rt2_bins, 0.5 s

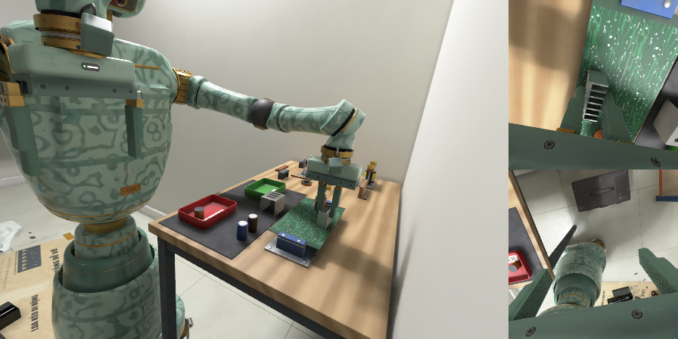R 426 -210 227, 0 0 -100, 0 -100 0, 110. L 651 183 70, 0 1 -100, -100 1 0, 21. Base. Camera 761 -361 316, -48 83 -29, 85 52 8

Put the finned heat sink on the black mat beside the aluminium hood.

0 128 128 128 128 128 128 0 108 123 151 128 128 128 231 128 128 128
